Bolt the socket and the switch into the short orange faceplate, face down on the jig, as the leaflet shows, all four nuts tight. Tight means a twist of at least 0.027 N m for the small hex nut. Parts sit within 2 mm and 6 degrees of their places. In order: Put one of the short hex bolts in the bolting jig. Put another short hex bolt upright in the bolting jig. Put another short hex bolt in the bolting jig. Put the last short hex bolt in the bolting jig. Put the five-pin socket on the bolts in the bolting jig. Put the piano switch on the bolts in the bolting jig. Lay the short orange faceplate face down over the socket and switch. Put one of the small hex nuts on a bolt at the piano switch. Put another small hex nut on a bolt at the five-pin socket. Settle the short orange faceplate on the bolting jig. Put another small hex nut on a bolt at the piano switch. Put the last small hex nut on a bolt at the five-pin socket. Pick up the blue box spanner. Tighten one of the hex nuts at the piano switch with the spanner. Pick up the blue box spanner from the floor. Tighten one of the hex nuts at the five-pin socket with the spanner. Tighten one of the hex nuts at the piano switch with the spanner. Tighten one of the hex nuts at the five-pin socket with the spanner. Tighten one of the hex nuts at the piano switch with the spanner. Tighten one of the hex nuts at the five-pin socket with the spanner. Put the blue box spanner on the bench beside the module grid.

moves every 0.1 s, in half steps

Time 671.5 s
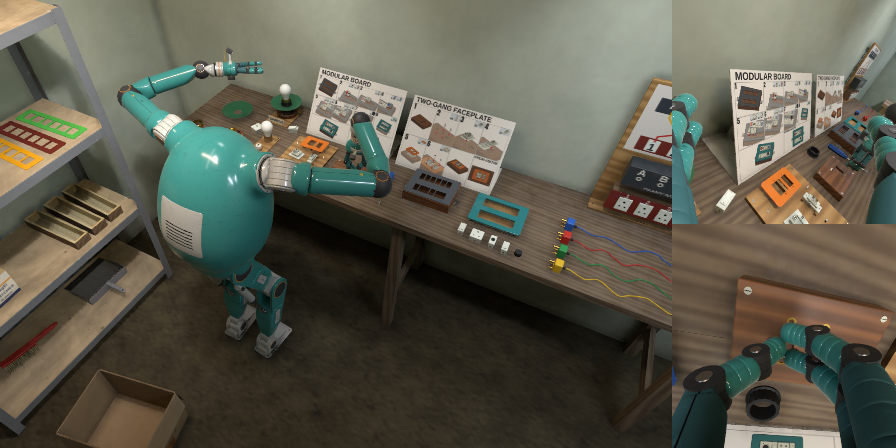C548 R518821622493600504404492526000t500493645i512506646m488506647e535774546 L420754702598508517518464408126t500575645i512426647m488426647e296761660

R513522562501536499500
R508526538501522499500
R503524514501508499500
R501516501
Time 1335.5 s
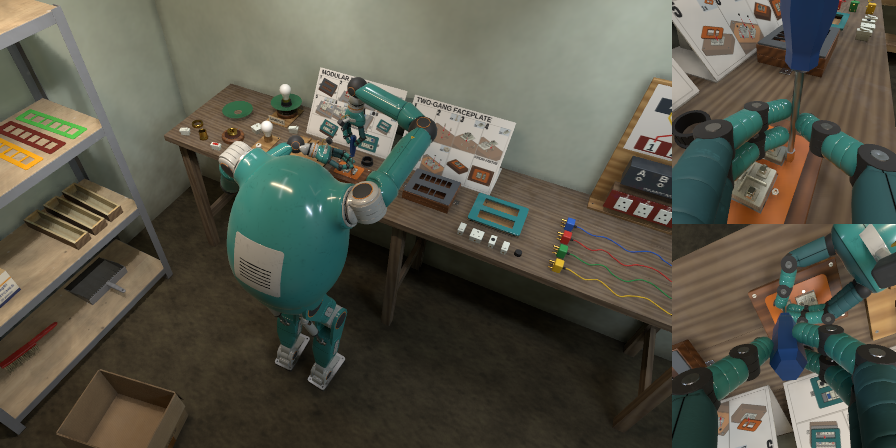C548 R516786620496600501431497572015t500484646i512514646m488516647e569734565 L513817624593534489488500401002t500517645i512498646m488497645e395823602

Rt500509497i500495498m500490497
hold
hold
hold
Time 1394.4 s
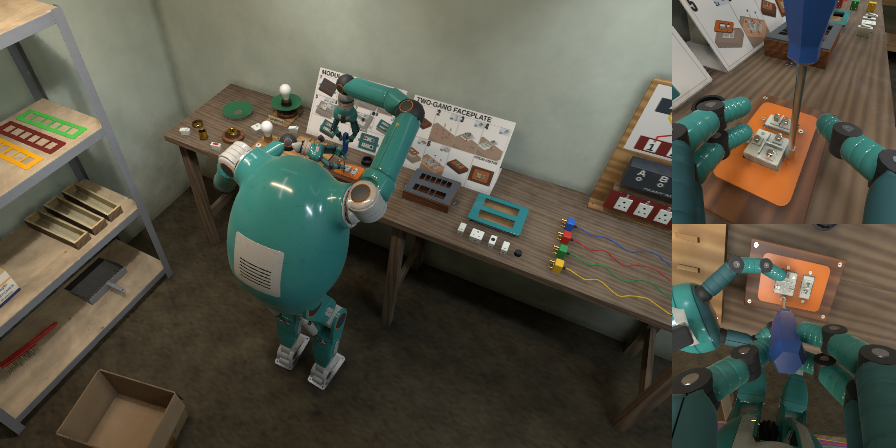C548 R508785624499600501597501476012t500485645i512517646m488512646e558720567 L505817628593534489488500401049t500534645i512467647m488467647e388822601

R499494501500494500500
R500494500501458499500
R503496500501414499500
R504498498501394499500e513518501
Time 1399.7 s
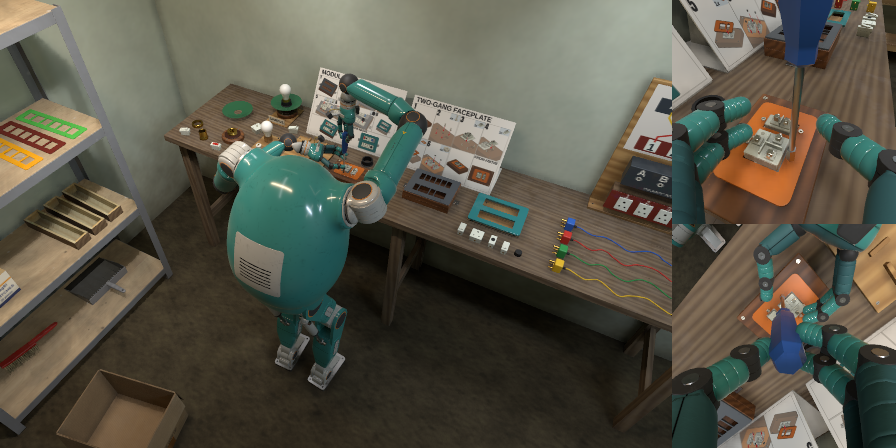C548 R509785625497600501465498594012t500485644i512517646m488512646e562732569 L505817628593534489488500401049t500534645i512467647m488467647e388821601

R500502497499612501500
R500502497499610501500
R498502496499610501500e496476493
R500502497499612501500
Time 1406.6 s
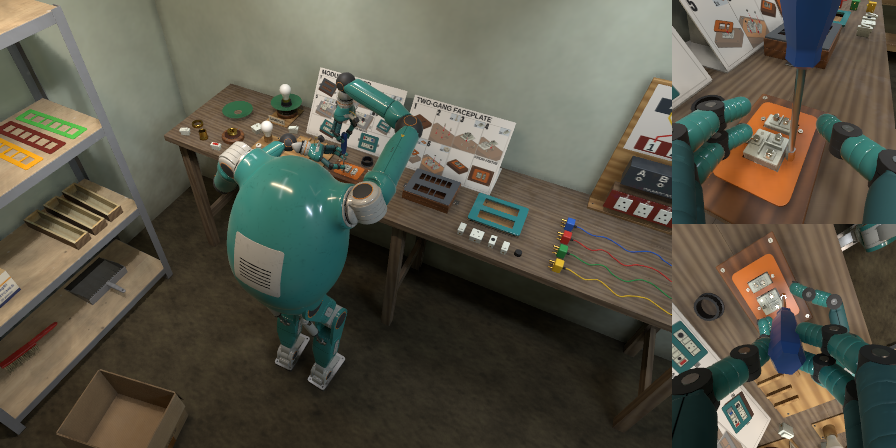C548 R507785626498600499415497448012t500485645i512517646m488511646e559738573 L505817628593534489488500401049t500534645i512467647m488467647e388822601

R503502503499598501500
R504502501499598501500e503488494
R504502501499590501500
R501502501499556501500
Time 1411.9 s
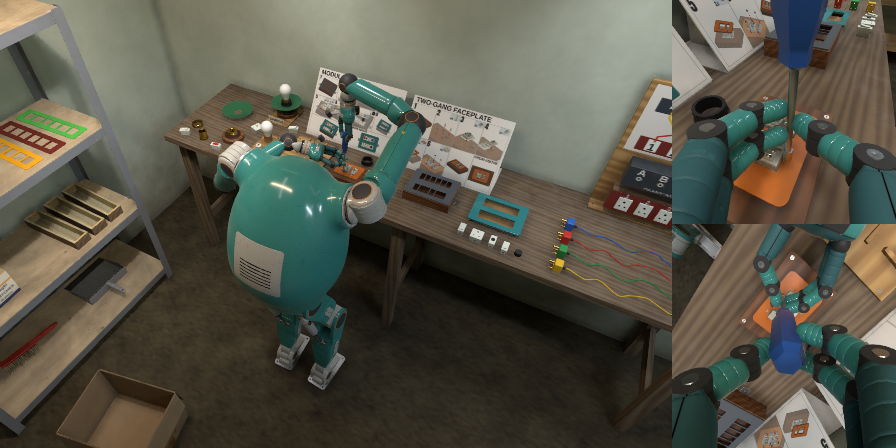C548 R509786626497600501476498597012t500485645i512517646m488512646e561732570 L505817629593534489488500401001t500515645i512496645m488496645e389821601

Li500502499m500502500
Lm500501500
hold
hold
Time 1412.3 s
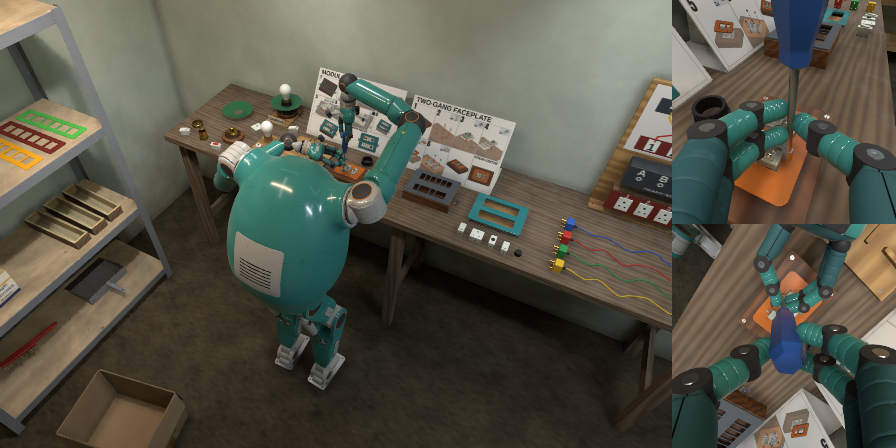C548 R509786626497600501476498597012t500485645i512517646m488512646e561732570 L505817629593534489488500401001t500515645i512496646m488496645e389821601

R500504497499538501500
R501506496499568501500
R503504497500550500500
Re503494497
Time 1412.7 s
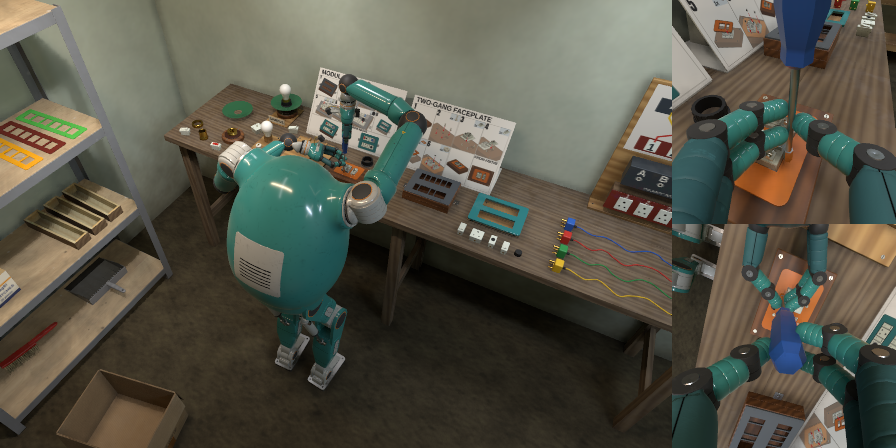C548 R509786625498600502507499600012t500485645i512517646m488512646e562732570 L505817628593534489488500401002t500515646i512496645m488496645e389821601

Lt500492497
hold
Lm500502499
hold
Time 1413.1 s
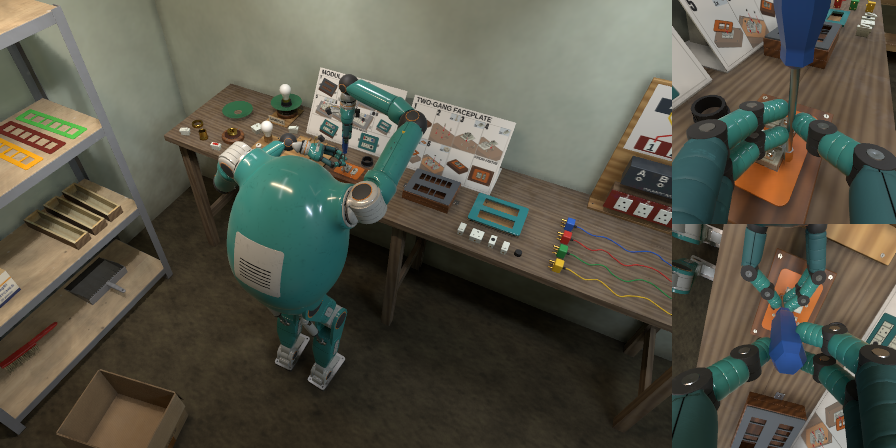C548 R509786625498600502509499600012t500485645i512517646m488512646e562731569 L505817628593534489488500401002t500515646i512496645m488497645e389822602

R501504499499512501500
R503504497499544501500 Lm500501500
R503504497499562501500
R500504497500542500500 Li500501500
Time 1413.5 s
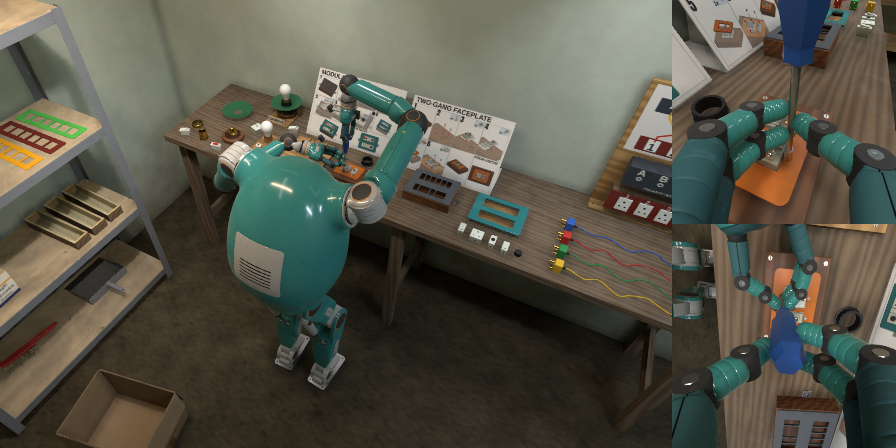C548 R510786625497600502538499592012t500485645i512517646m488512646e562731569 L505817628593534489488500401001t500515646i512496645m488497645e389822602

hold
hold
hold
R501504499499538501500e497488497
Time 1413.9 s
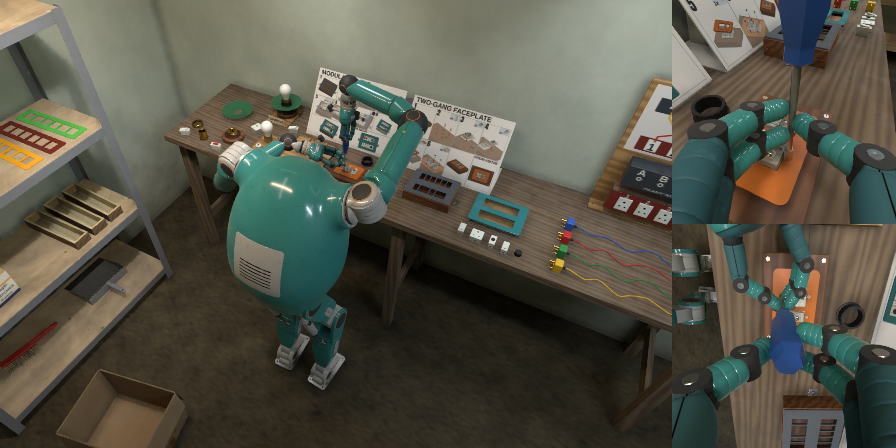C548 R510786624498600502544499590012t500485645i512517646m488512646e562730569 L505817628593534489488500401001t500515646i512496646m488498645e389822602

R501504496499568501500
R500504497499550501500 Li500502499
hold
hold
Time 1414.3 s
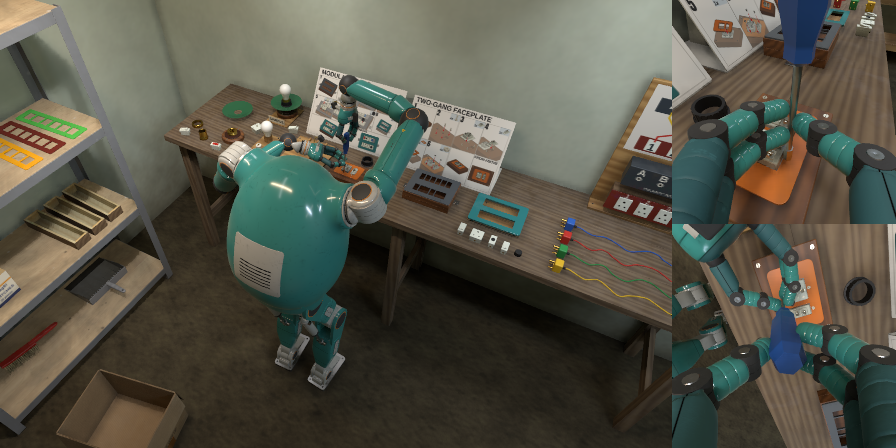C548 R510786624498600502568500573012t500485645i512517646m488512646e562728568 L505817628593534489488500401001t500515646i512496646m488498645e388821601

R500504500
hold
hold
hold
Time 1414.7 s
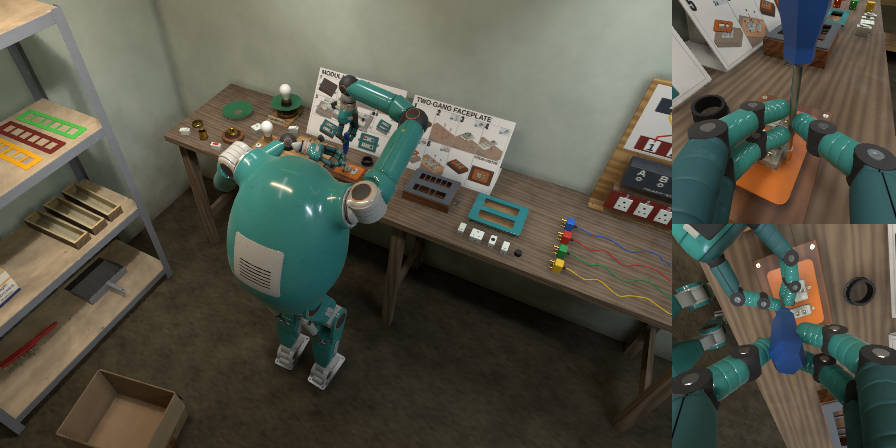C548 R510786624498600502568500573012t500485645i512517646m488512646e562728568 L505817628593534488488500401001t500515646i512496645m488498645e388821601

hold
R500504497497538500500
R498504496497568500500
R497504497500550500500
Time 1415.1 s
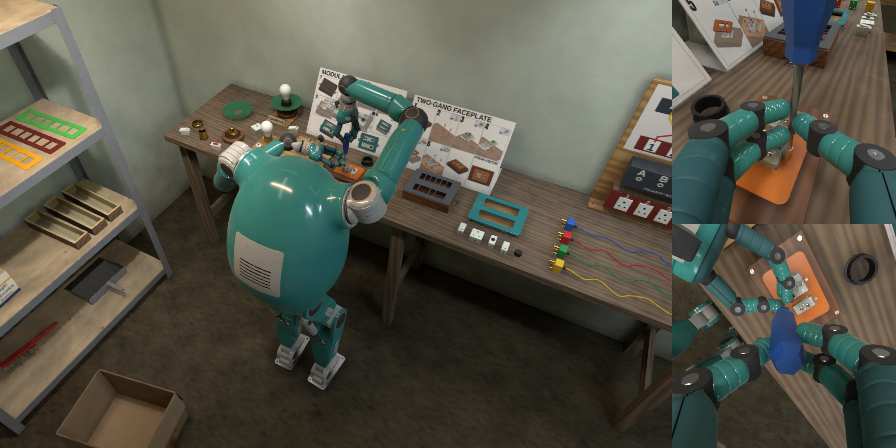C548 R509786623499600502587500550012t500485645i512517646m488512646e562727568 L505817628593534488488500401001t500515646i512496645m488498645e388821601

R499504499500518500500
hold
hold
hold
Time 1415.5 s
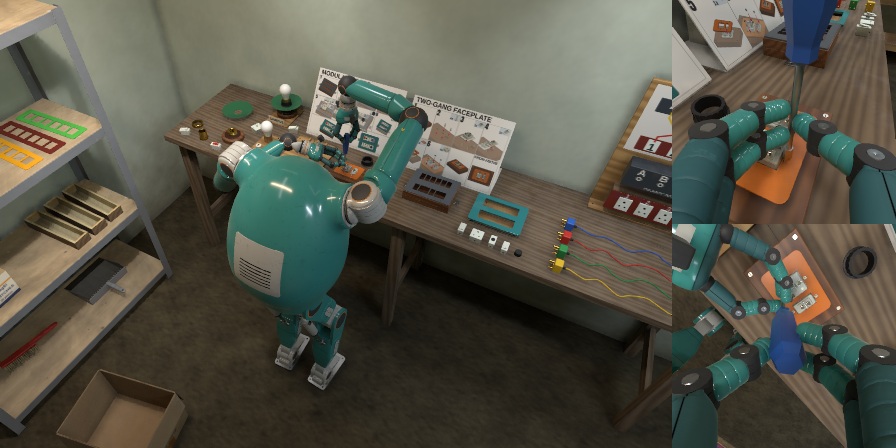C548 R509786623499600502588500547012t500485645i512517646m488512646e562727568 L505817628593534488488500401001t500515646i512497645m488498645e388821601

R499504499499536501500e496488499
R497504497499566501500
R497504497499550501500
Lt500493498
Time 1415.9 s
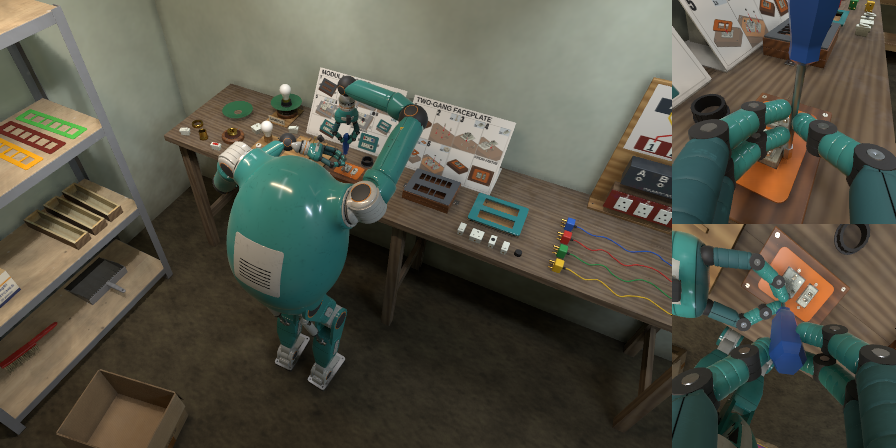C548 R509786623499600502599501517012t500485645i512517646m488512646e561724567 L504817628593534488488500401001t500515645i512497645m488498645e388822601

hold
hold
hold
hold
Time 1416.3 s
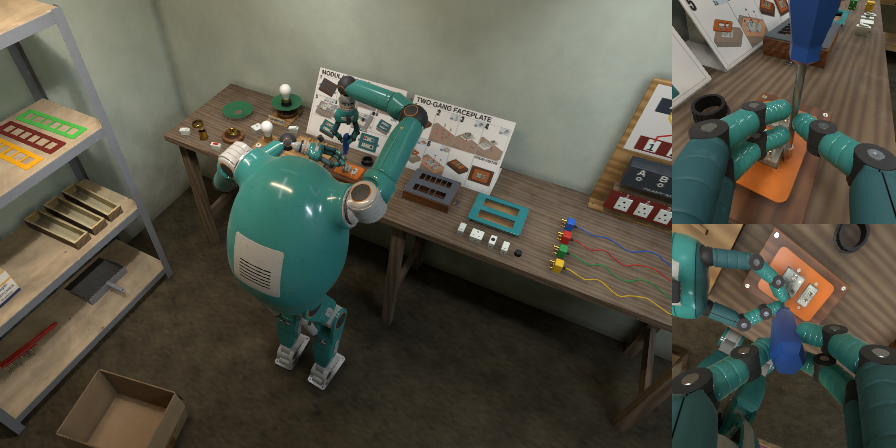C548 R509786623499600502599501516012t500485645i512517646m488512646e561724567 L504817628593534488488500401001t500515646i512497645m488498645e388821601

hold
hold
hold
hold
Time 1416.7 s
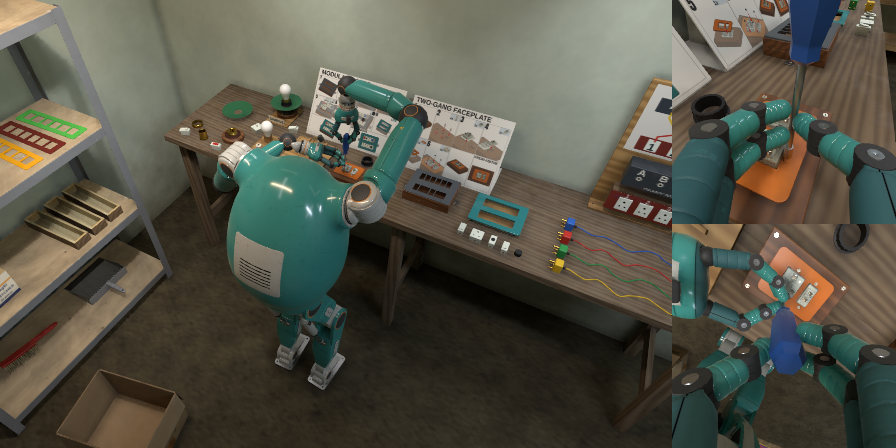C548 R509786623499600502599501516012t500485645i512517646m488512646e561724567 L504817628593534488488500401001t500515646i512497645m488498645e388821601

R499504499497538500500
R497504497497568500500
R496504499499548501500
R499504499500518500500
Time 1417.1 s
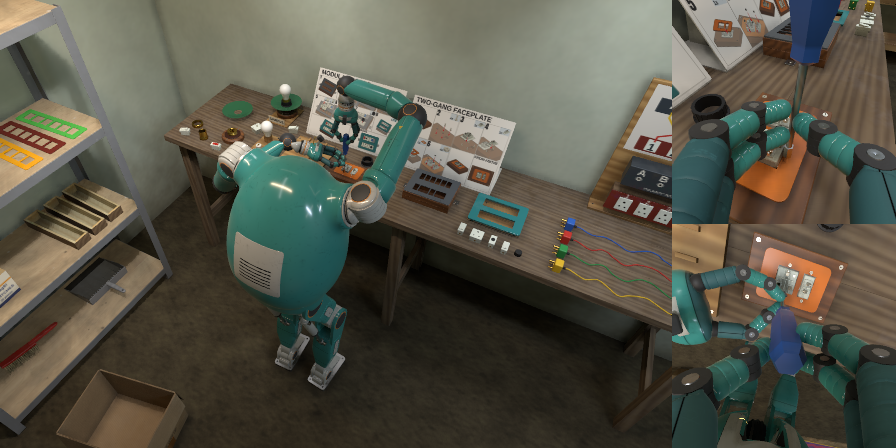C548 R508786622499600501599501483012t500485645i512517646m488512646e560723567 L504817628593534488488500401001t500515646i512497645m488498645e388821601

hold
hold
R500504500499496501500
R500504500499494501500
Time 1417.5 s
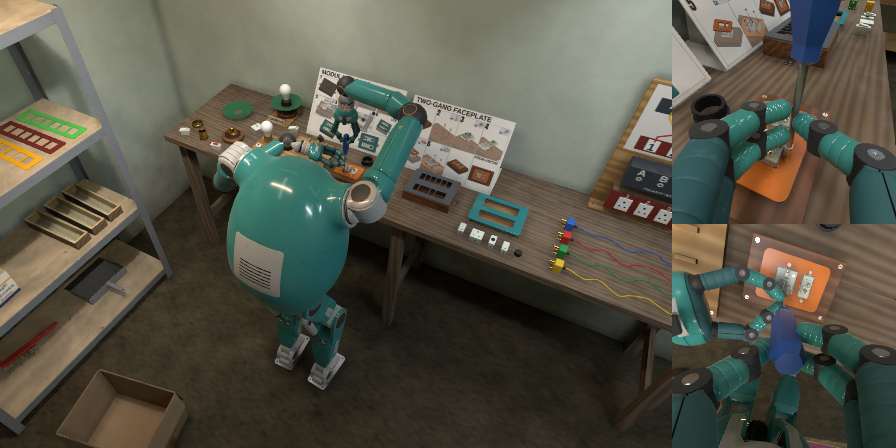C548 R508786622499600502599501483012t500485645i512517646m488512646e560723567 L504817628593534488488500401001t500515646i512497645m488498645e388821601

hold
hold
hold
hold
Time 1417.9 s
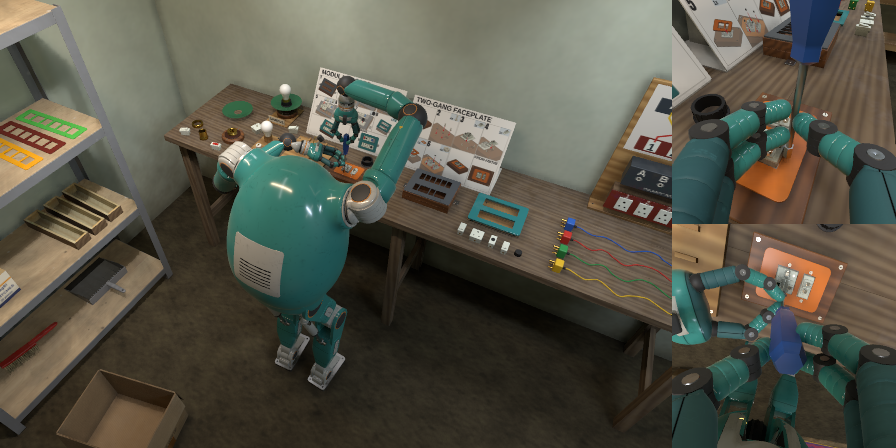C548 R508786622499600502599501484012t500485645i512517646m488512646e560723567 L504817628593534488488500401001t500515646i512497645m488498645e388821601

L506500503t500494498i500498500m500498500
L506498500t500502499i500489502m500488502
L504498501500498500500t500513500i500477502m500477502
Lt500519500i500474501m500474501
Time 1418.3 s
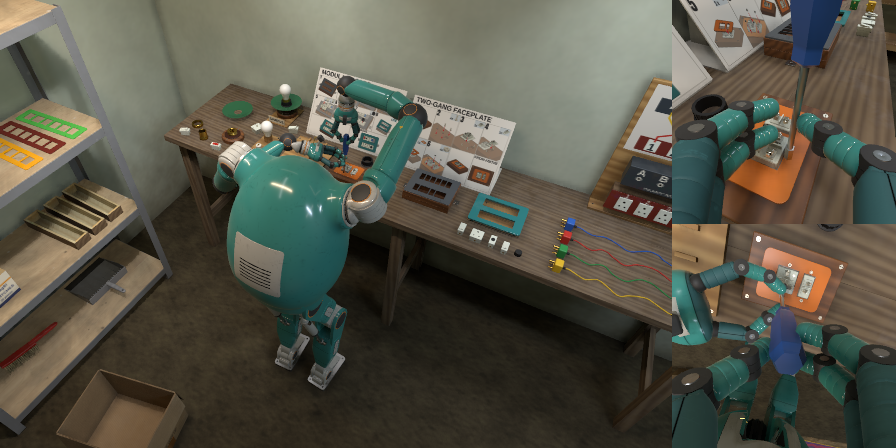C548 R508786622499600501599501484012t500485645i512517646m488512646e560723567 L505817628593534489488500401021t500522645i512484647m488484647e388822601

L503500500t500518500i500479500m500479500
Lt500509500
hold
hold
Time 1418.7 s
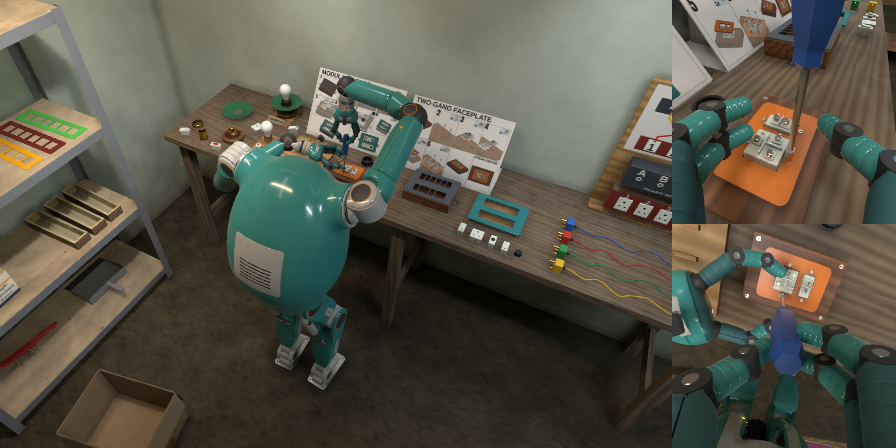C548 R508786622499600501599501484012t500485645i512517646m488512646e560723567 L505817628593534489489500401050t500535646i512468647m488468646e388822601

R501496501500496500500 Lm500499500
R503492503500486500500
R506492503501448499500e501498499
R507496504501408499500
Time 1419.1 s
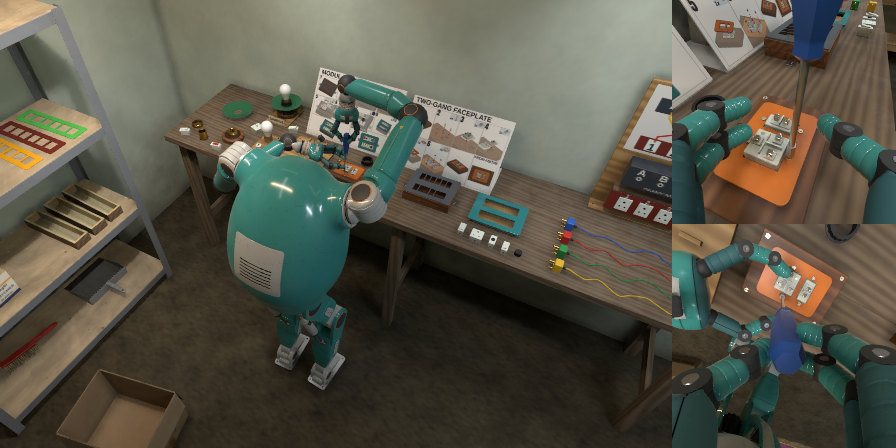C548 R509785623499600501599501512012t500485645i512517646m488512646e561723567 L505817628593534489489500401050t500535646i512467646m488467646e388822601

R507498504501390499500
R507500507501388499500
R506500508503386497500
R503500508503384497500
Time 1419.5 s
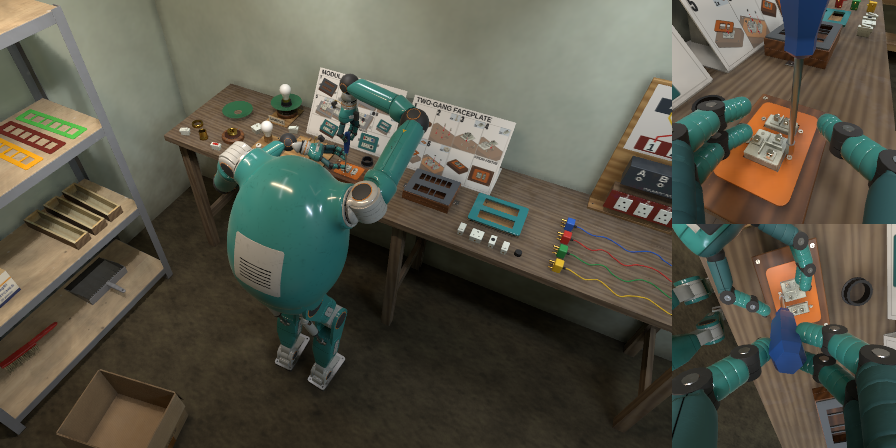C548 R510785624498600502565500576012t500485645i512517646m488512646e562728568 L505817628593534489489500401050t500535646i512467646m488467646e388822601

R502500510501386499500
R500500508501392499500
R497500509501392499500
R497500509501394499500e494510506
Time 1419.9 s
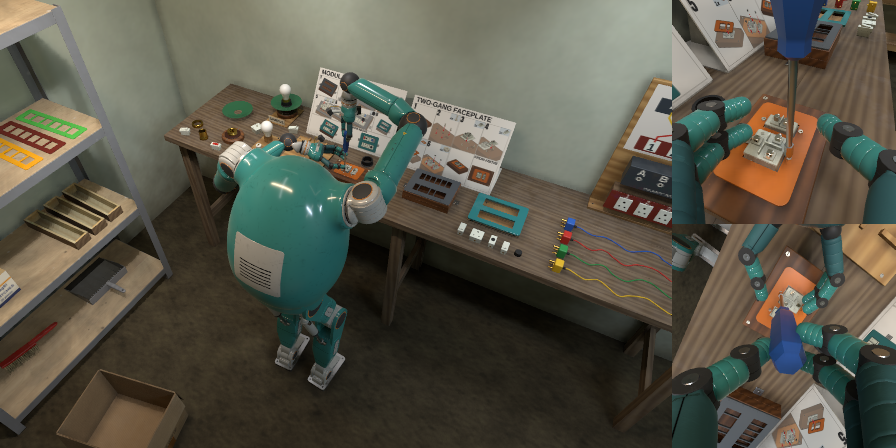C548 R510785626497600501488499599012t500485645i512517646m488512646e562733570 L505817628593534489489500401050t500535646i512467646m488467646e388822601

R496500507504394498500e494506506
R493498507504394498500e493510507
R493500504501392499500e492512509
R492500503501392499500e490510507
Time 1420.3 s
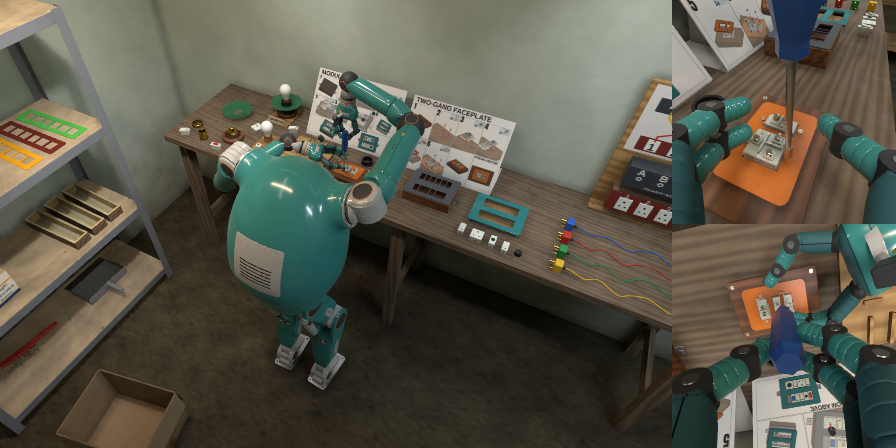C548 R509785627497600500415497552012t500485645i512517646m488512646e560735571 L505817628593534489489500401050t500535646i512467646m488467646e388822601

R490500502503394497500e492510506
R490498499503392497500e492508506
R491502497501390499500e494510506
R493498496501388499500e496508504
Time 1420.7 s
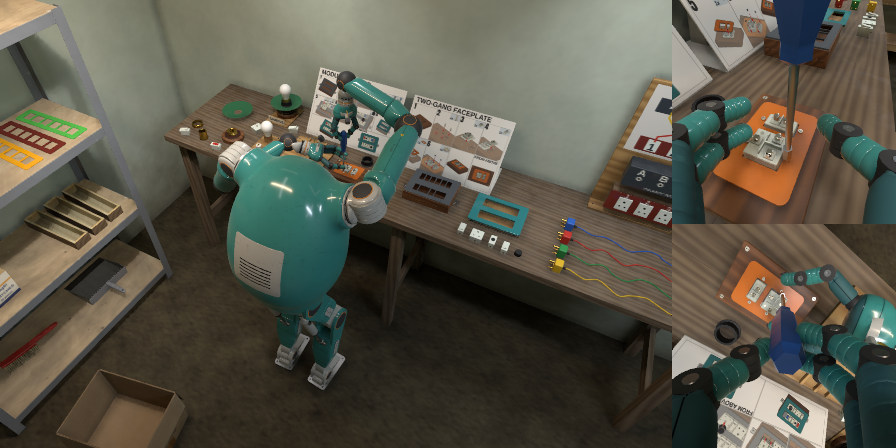C548 R507784627497600500404497473012t500485645i512517646m488511646e559737573 L505817628593534489489500401050t500535646i512467646m488467646e388822601

R494500494501388499500e497508503
R493500493501388499500e499508501
R494498492503388497500e500504500
R497502492501388499500e503508500
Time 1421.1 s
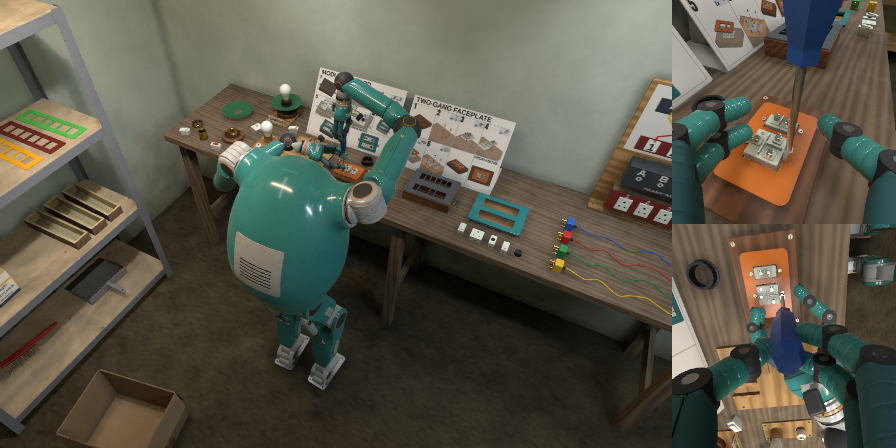C548 R506784625498600499456499410012t500485645i512517646m488511646e558739573 L505817628593534489489500401050t500535646i512467646m488467646e388821601

R500500492501388499500e506508500
R503500491501388499500
R503498491501390499500
R501498493501420499500
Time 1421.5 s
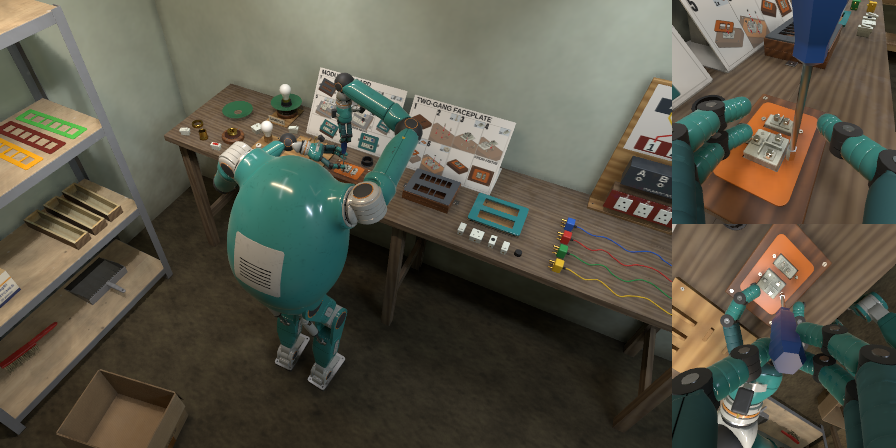C548 R506784623499600499535500406012t500485645i512517646m488511646e560741573 L505817628593534489489500401050t500535646i512467646m488467646e388822602

R500500497501464501500
hold
R501500501500500500500
R500500500
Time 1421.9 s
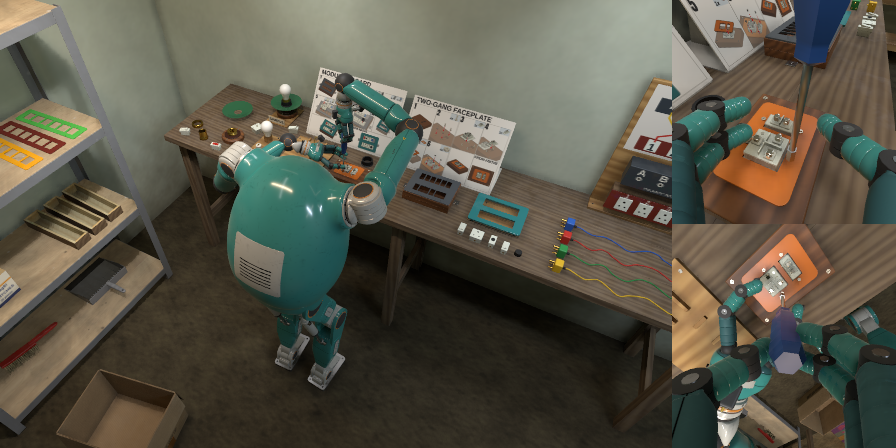C548 R506784623499600500542500409012t500485645i512517646m488511646e560742573 L505817628593534489489500401050t500535646i512467646m488467646e388822602

R503500503499498499500
R506500508497496500500
R506500508
hold
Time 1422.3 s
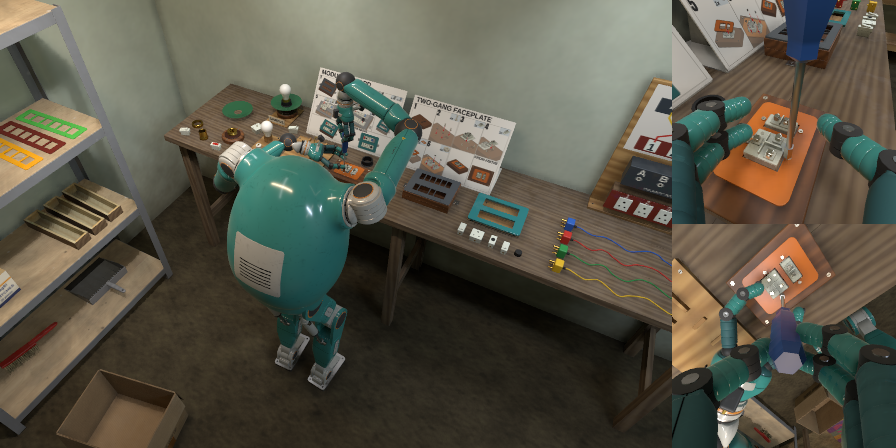C548 R507785625498600498544499410012t500485645i512517646m488511646e559742573 L505817628593534489489500401050t500535646i512467646m488467646e388822601

hold
hold
R500504500
R500506500497500500500
R500506500
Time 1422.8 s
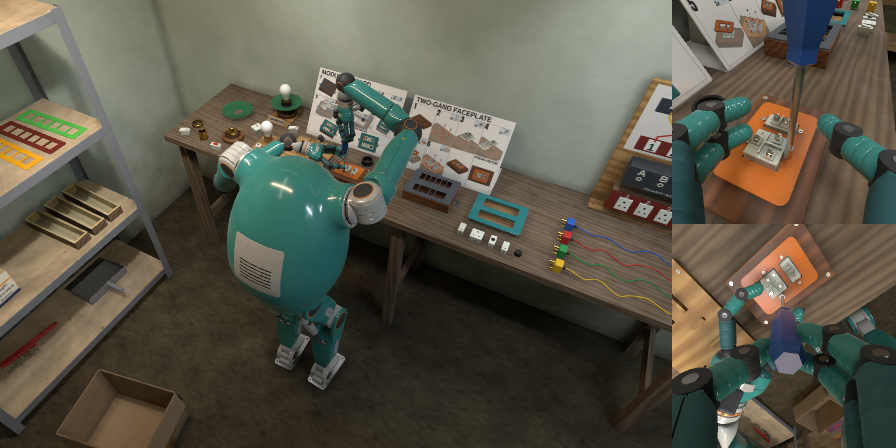C548 R507785624499600498544499410012t500485645i512517646m488511646e559742574 L505817628593534489489500401050t500535646i512467646m488467646e388822601

R500504500500506500500
R500504500500540500500e503494497
R501502501499576501500
R502502504499594501500
